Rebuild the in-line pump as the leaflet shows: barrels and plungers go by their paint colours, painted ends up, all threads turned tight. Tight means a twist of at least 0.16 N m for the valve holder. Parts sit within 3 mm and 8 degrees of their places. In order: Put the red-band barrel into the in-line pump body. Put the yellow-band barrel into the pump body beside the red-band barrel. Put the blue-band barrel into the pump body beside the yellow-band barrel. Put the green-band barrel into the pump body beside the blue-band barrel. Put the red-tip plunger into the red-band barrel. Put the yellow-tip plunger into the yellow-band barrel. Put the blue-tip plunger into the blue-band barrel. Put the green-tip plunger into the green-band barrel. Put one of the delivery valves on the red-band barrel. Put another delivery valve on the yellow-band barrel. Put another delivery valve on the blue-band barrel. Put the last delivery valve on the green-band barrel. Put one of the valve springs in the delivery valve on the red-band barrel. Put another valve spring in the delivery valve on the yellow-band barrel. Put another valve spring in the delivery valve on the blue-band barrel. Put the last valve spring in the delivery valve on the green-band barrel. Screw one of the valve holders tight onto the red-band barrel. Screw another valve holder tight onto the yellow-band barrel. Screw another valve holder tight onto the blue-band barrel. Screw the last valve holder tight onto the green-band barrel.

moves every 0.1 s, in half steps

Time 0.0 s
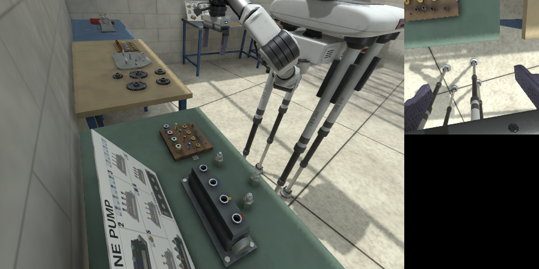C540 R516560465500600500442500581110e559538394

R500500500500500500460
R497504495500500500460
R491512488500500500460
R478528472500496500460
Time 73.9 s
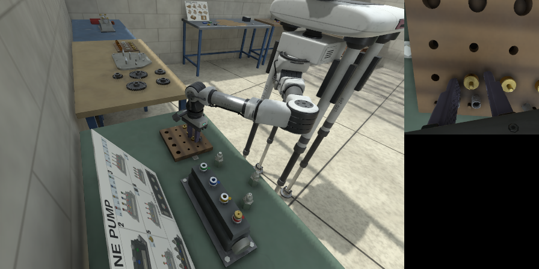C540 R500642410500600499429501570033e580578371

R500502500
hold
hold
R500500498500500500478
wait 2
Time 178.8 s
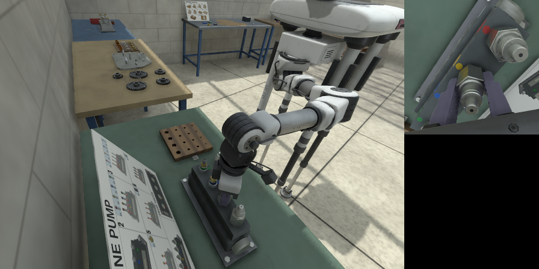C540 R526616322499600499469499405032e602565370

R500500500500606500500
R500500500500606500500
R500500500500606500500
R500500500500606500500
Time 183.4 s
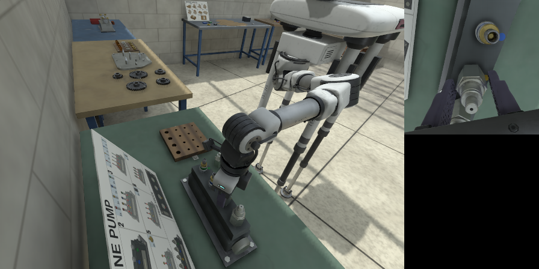C540 R526616322499600499544501590044e600555372

R500500500500450500500
hold
hold
hold
R500500500500500500476
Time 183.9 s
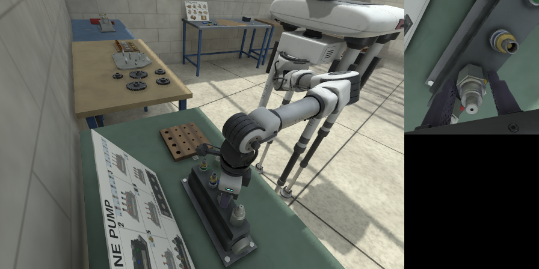C540 R526616322499600499524501597044e600554373

hold
hold
hold
hold
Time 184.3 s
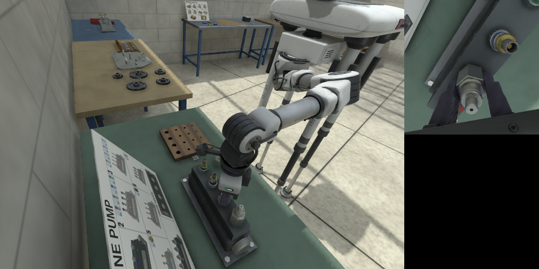C540 R526616322499600499524501597032e600554373

hold
R500500500500518500500
R500500500500558500500
R500500500500592500500
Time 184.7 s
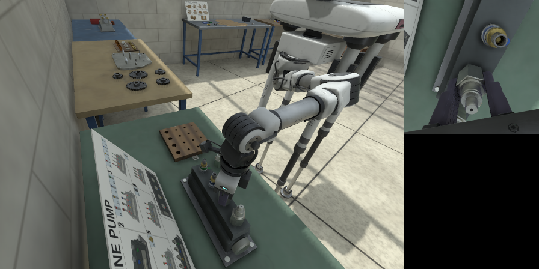C540 R526616322499600499542501591032e600555372

R500500500500606500500
R500500500500608500500
R500500500500606500500
R500500500500606500500
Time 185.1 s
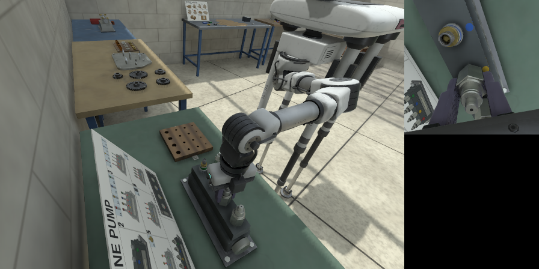C540 R526616322499600499594501533032e601558371

R500500500500608500500
R502500500500608500500
R502500500500606500500
R502500500500606500500
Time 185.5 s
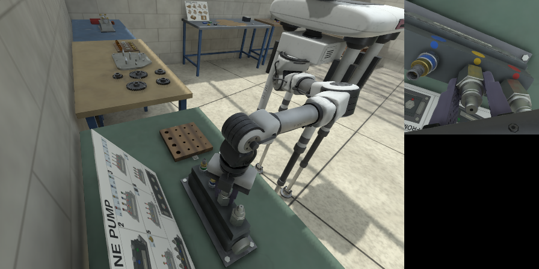C540 R526616322499600499589500455032e601561371

R502500500500608500500
R502500500500608500500
R502500500500606500500
R502500500500606500500
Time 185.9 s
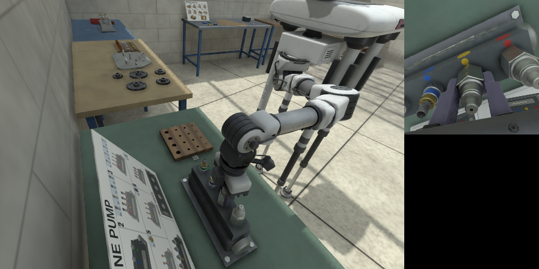C540 R526616322499600499529499404032e602563370

R502500500500608500500
R502500500500608500500
R502500500500606500500
R502500500500606500500
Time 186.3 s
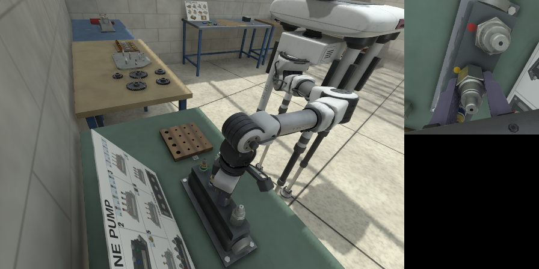C540 R526616322499600499443499418032e602566370

R502500498500608500500
R502500498500608500500
R500500498500606500500
R500500498500606500500
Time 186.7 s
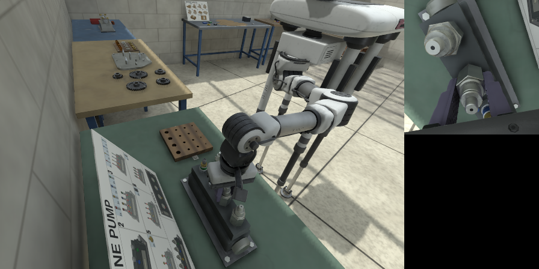C540 R526616322499600499401499485032e602567369

R500500498500608500500
R500500498500608500500
R500500498500606500500
R500500498500590500500
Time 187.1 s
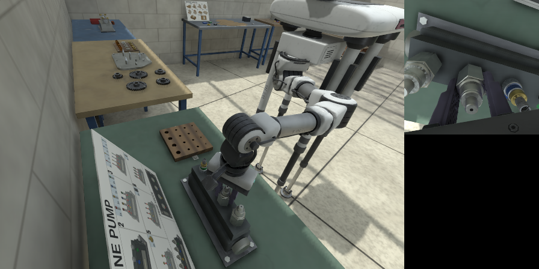C540 R526617322499600499420500560032e602569369

R500500498500550500500
hold
hold
R500500498500500500512
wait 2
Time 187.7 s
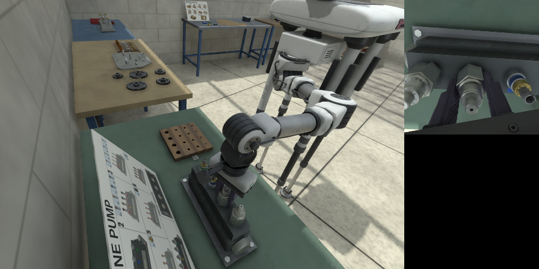C540 R526617322499600499429500570032e602569369

hold
hold
hold
hold
hold
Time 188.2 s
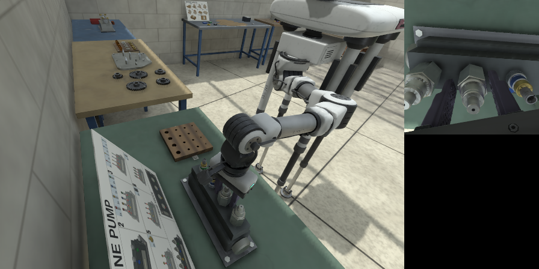C540 R526617322499600499429500570044e602569369

R500500502500496500500
R500500502500462500500
R500500500500420500500
R500500500500400500500
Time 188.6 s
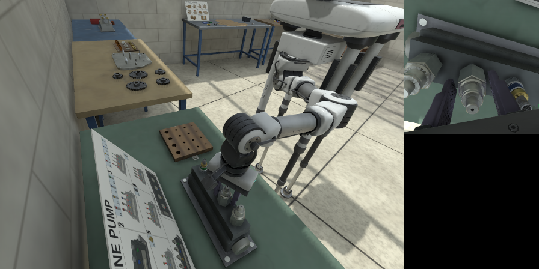C540 R526617322499600499411500546044e602569369

R500500500500394500500
R500500500500392500500
R500500500500394500500
R498500500500394500500
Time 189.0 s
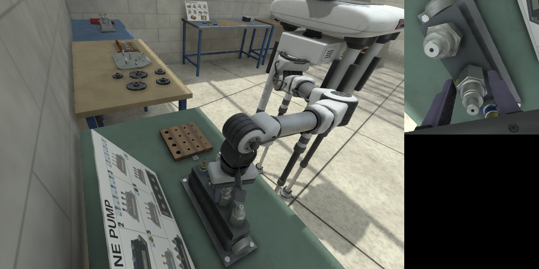C540 R526617322499600499405499469044e602567369

R498500500500392500500
R500500500500392500500
R502500500500394500500
R502500500500394500500
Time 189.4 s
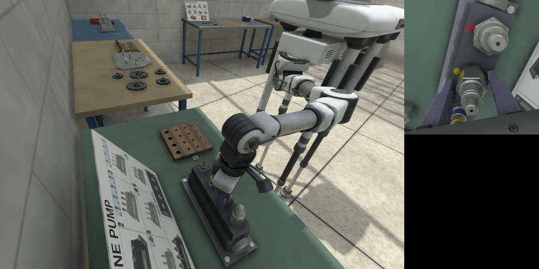C540 R526617322500600499457499410044e602565370

R500500500500394500500
R500500500500392500500
R500500500500392500500
R500500500500394500500
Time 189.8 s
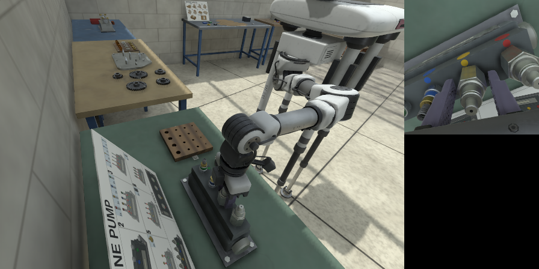C540 R526617322500600500535500406044e602563370

R500500500500394500500
R500500500500394500500
R500500500500392500500
R500500500498392500500
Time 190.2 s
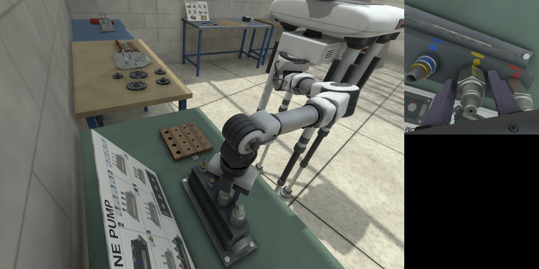C540 R526617322499600500592501461044e602561371

R500498500498394500500
R500500500500394500500
R500500500500394500500
R500500500500392500500
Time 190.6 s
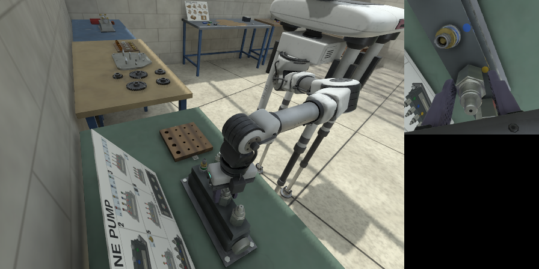C540 R526617322499600499596501529044e601558371

R500500500500392500500
R500500500500394500500
R500498500500396500500
R500500500500430500500
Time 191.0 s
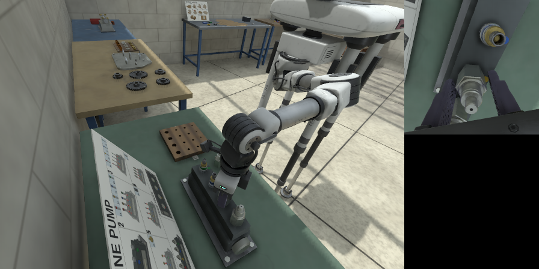C540 R526616322499600499545501589044e600554373

R500500500500472500500
hold
hold
R500500500500500500476
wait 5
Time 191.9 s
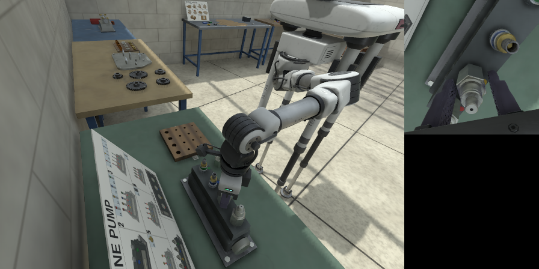C540 R526616322499600499524501597044e600554373

hold
hold
hold
hold
R500500500500504500500
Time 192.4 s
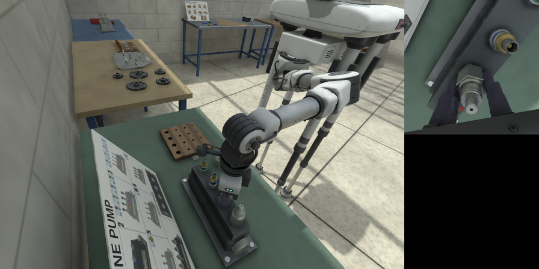C540 R526616322499600499524501597032e600554373

R500500500500536500500
R500500500500578500500
R500500500500600500500
R500500500500604500500
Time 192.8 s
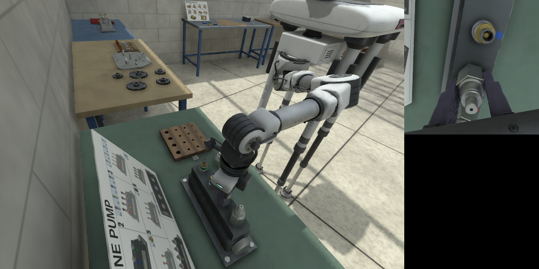C540 R526616322499600499559501581032e601556372

R500500500500604500500
R500500502500604500500
R500500502500604500500
R502500502500606500500
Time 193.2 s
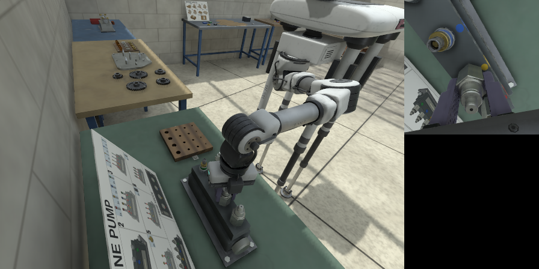C540 R526617322499600499600501506032e601559371

R502500502500606500500
R502500502500606500500
R502500502500604500500
R502500500500604500500
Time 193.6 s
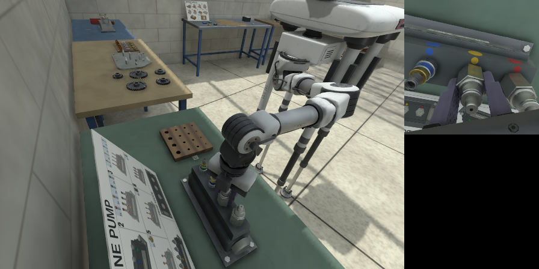C540 R525617322499600499574500433032e602562370

R502500500500606500500
R502500500500606500500
R502500500500604500500
R502500500500604500500
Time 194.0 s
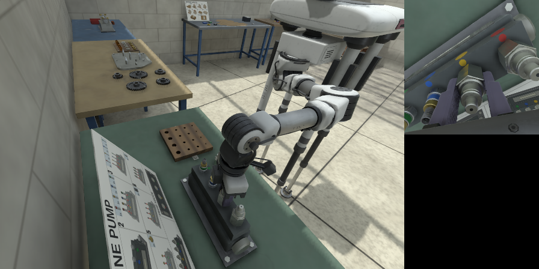C540 R525617322499600499504499400032e602564370

R502500500500604500500
R502500500500606500500
R502500498500606500500
R502500498500604500500
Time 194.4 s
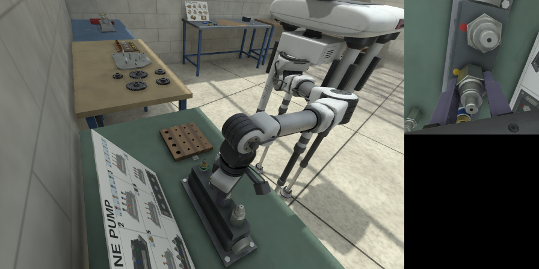C540 R526617322499600499432499427032e602566369

R502500498500604500500
R502500498500604500500
R500500498500594500500
R500500498500582500500
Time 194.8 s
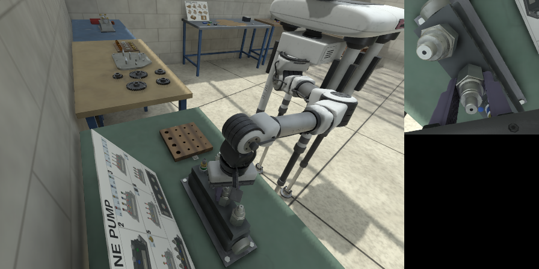C540 R526617322499600500400499493032e602568369

R500500498500566500500
R500500498500554500500
R500500498500540500500
R500500498500530500500
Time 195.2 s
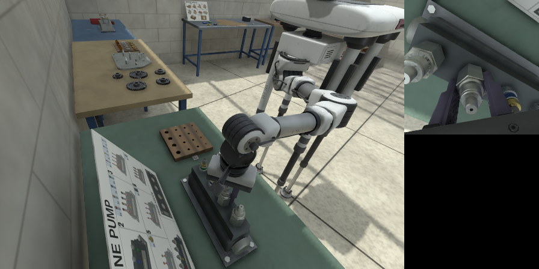C540 R526617322499600500406499534032e602569369

R500500498500518500500
hold
hold
R500500498500500500517
hold
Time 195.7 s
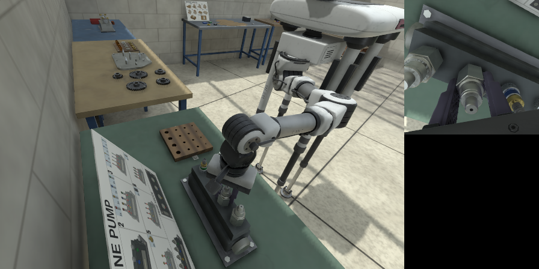C540 R526617322499600500409500541032e602569369

hold
hold
hold
hold
